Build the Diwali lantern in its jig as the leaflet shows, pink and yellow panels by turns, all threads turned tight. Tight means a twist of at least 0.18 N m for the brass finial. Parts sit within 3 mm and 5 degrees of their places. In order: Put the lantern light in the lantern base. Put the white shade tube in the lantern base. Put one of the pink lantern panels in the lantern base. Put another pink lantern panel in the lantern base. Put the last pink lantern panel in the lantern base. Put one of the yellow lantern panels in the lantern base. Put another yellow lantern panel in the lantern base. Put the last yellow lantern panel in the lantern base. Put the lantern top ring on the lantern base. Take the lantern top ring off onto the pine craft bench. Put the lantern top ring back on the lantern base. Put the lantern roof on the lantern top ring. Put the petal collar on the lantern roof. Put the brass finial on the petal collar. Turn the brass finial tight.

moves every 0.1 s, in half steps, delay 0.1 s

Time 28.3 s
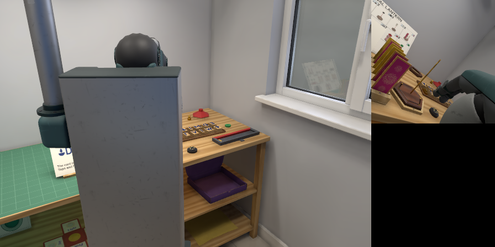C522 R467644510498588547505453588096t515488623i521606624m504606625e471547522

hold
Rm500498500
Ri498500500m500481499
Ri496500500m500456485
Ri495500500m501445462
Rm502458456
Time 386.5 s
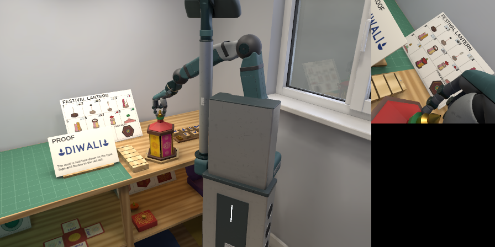C522 R466624597497600502417496556007t506531624i522562625m507545569e561536538

Rt511511496i495491496
Rt510512497i497490497
Rt505500500i497501500
Rt503497500i499504500
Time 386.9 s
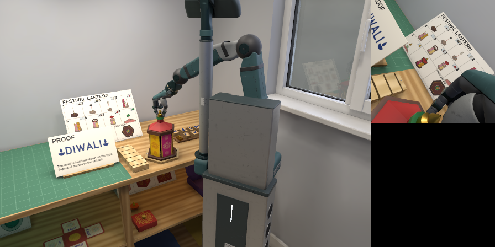C522 R466624597497600502417496556010t513529624i516564625m507545569e561536538

Rt501496500i499505500
Rt497497500i503504500
Rt491500500i509500500
Rt486504500i513496500
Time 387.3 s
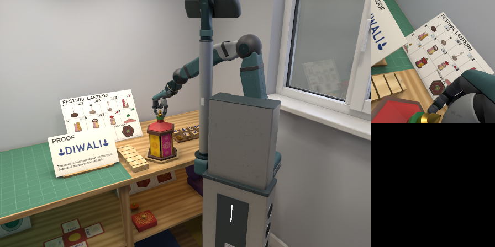C522 R466624597497600502417496556016t513526625i517569625m507545569e561536538

Rt486507500i513493500
Rt493508499i507492499
Rt502510499i500491499
Rt508512498i494488497
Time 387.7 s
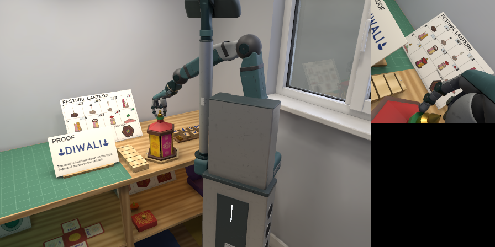C522 R466624597497600502417496556005t499533624i531561625m507545569e561536538

Rt509511498i493489497
Rt510507500i495493498
Rt510506499i495493497
Rt511507499i495493497
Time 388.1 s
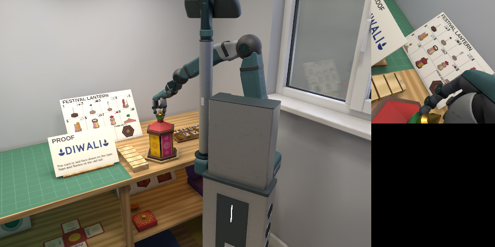C522 R466624597497600502417496556002t503534624i527559625m507545569e561536538

Rt511507498i494493497
Rt511508497
Rt512509497i494492497
Rt512511496
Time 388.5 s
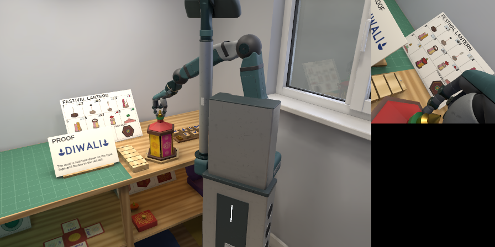C522 R466624597497600502417496556007t507531624i522562625m507545569e561536538

Ri496490497
Rt509512497
Rt503498500i497503500
Rt502496500i499505500
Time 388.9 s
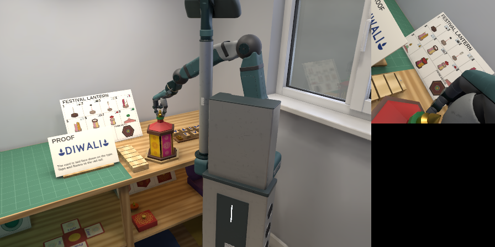C522 R466624597497600502417496556010t514529624i516564626m507545569e561536538

Rt499496500i501505500
Rt493498500i506502500
Rt488503500i512498500
Rt486507500i514494500
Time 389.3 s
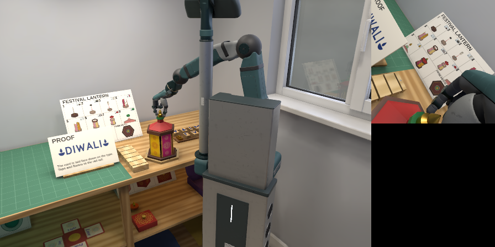C522 R466624597497600502417496556016t511525624i519568626m507545569e561536538

Rt490508499i510493499
Rt498509499i502491498
Rt506511499i496489497
Rt509512499i493488497
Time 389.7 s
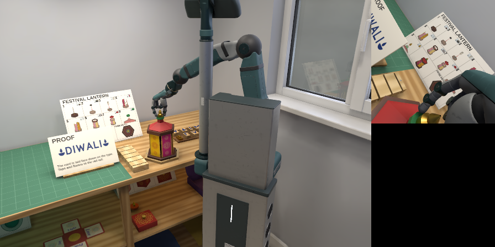C522 R466624597497600502417496556001t501535624i529558624m507545569e561536538

Rt510507500i495492498
Ri495493498
Rt510507499i495493497
Rt511507498i494493497
